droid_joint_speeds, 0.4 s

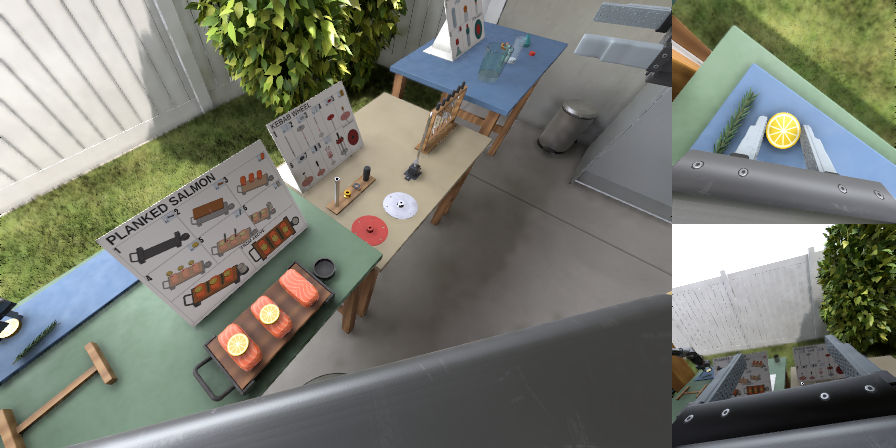R joints 7 66 51 121 -65 22 -90, 448 -442 583, 76 64 -7, 64 -77 3, 110. L joints 71 61 -121 54 -34 -2 -26, 477 743 29, 19 32 -93, 87 -50 0, 47. Torso joints 901. Base. Camera 121 -16 726, 56 -13 -82, -22 -98 0

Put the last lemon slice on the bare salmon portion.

[0.00, 0.00, 0.00, 0.00, 0.00, 0.00, 0.00, 0.00, 0.16, 0.10, 0.01, 0.17, -0.13, -0.08, -0.04, 0.60, 0.000, 0.000, 0.000, 0.000]
